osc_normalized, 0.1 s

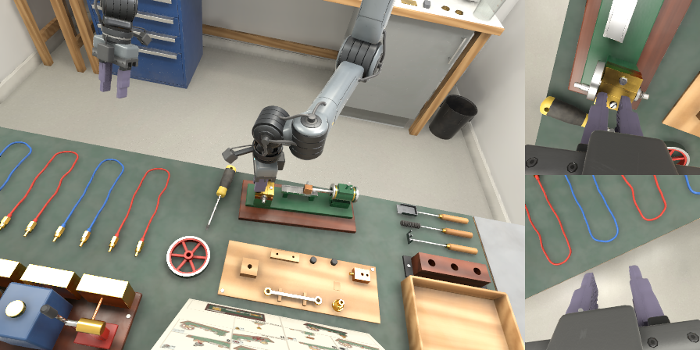R 357 -280 201, 42 0 -91, 0 -100 0, 40. L 380 158 97, -1 0 -100, 89 46 -1, 15. Base. Camera 858 271 768, -60 -14 -79, -38 91 13

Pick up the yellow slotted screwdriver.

[0.000, 0.000, 0.000, 0.000, 0.000, 0.000, 0.15, 0.000, 0.000, 0.000, 0.000, 0.000, 0.000, 0.52, 0.000, 0.000, 0.000]
